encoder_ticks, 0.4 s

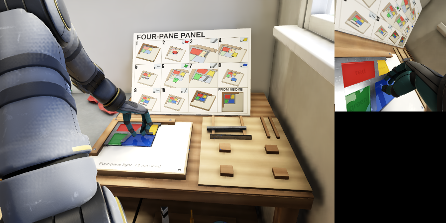R joints -32 37 -14 92 -36 53 104, 537 76 900, -1 0 -100, 49 -87 0, 11, tips 13 28 104, 20 51 106, 5 51 105. Torso joints 540. Base. Camera -72 -122 1269, 88 16 -44, 14 -99 -7
1680,2466,1885,3096,1637,2648,3237,11,13,28,104,20,51,106,5,51,105,540,0,0,2048

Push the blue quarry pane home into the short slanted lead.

1678,2472,1884,3100,1635,2639,3244,12,13,27,105,19,51,105,5,51,105,540,0,0,2048
